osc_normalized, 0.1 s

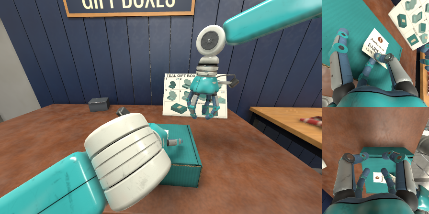R 510 -135 171, 1 1 -100, -66 76 0, 45, tips 0 -29 123, 29 0 123, 0 29 123, -29 0 123. L 433 19 117, 82 -7 -57, 57 -5 82, 0, tips 0 4 123, 76 0 122, 0 -4 122, -75 0 122. Base. Head 0 22. Camera 169 0 330, 93 0 -37, 0 -100 0

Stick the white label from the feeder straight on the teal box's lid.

[0.000, 0.000, 0.000, 0.000, 0.000, 0.000, 0.28, 0.000, 0.000, 0.000, 0.000, 0.000, 0.000, 0.000, 0.000, 0.000, 0.000, 0.000, 0.000, 0.000, 0.000, -0.005, 0.001, 0.023, 0.000, 1.00, 0.000, 0.000, 0.000, 0.000, 0.000, 0.000, 0.000, 0.000, 0.000, 0.000, 0.000, 0.000, 0.000, 0.000, 0.000, 0.000, 0.000]
